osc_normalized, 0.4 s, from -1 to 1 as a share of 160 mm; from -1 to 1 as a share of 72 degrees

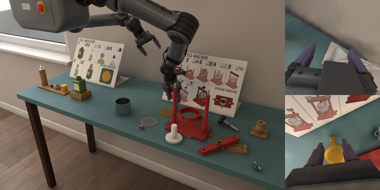R 376 -409 923, 25 -6 -97, -24 -97 0, 50. L 576 -156 1116, 49 -33 -81, 26 -83 50, 94. Base. Camera -709 -900 1549, 75 48 -45, 53 -85 -2

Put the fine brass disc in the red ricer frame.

[0.035, -0.016, -0.095, 0.000, 0.001, -0.008, -0.07, 0.000, 0.000, 0.000, 0.000, 0.000, 0.000, -1.00, 0.000, 0.000, 0.000]
